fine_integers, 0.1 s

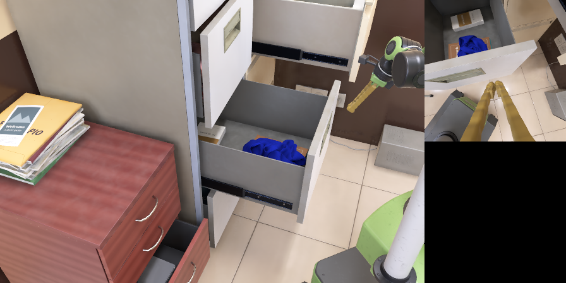R 547 -99 264, 32 25 -92, 68 -73 4, 0. Camera -339 740 1112, 71 -26 -66, -37 -93 -3
54709,-9921,26415,-27561,-10972,-5988,0

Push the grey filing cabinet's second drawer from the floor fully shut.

56073,-9915,23032,-27030,-11267,-5916,85
